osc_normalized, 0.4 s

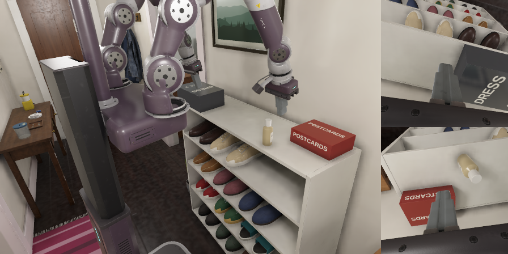R 442 -342 179, 26 6 -96, 8 99 8, 0. L 471 144 176, 25 -8 -97, 11 99 -5, 0. Camera -269 -778 527, 53 73 -44, 78 -62 -9

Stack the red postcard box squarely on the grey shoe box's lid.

[0.206, -0.324, -0.133, 0.020, -0.104, -0.028, 1.00, 0.269, -0.512, -0.125, -0.044, -0.059, -0.067, 1.00]
